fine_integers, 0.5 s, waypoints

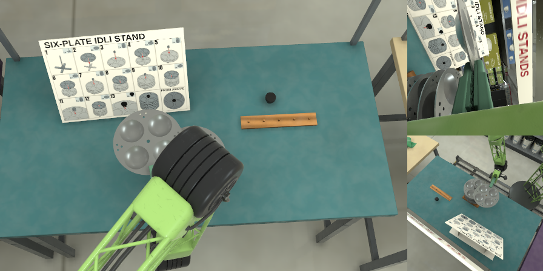R 740 156 222, 63 78 0, 0 1 100, 2. Base. Camera 505 -193 1497, 28 21 -93, 62 -78 1
74038,15616,22216,6423,18305,18211,156,0,0,0

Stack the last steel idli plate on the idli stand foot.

78845,6353,22172,7564,17326,17355,0,2,0,0
